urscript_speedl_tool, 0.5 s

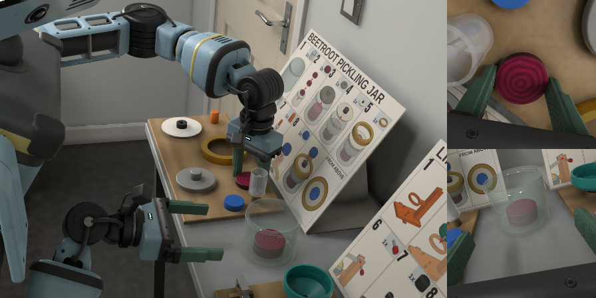R 22 623 756, 96 17 23, 23 1 -97, 110. L 108 664 991, 0 100 0, -76 0 65, 54. Base. Camera 690, 4 52 86, 100 -8 0

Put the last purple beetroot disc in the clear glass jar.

speedl(in_tool([0.000, 0.000, 0.000, 0.00, 0.00, 0.00]), a=5) # right
rq_move(0) # right
speedl(in_tool([0.004, -0.005, -0.138, 0.00, 0.00, 0.00]), a=5) # left
rq_move(135) # left
set_base([0.000, 0.000, 0.000])
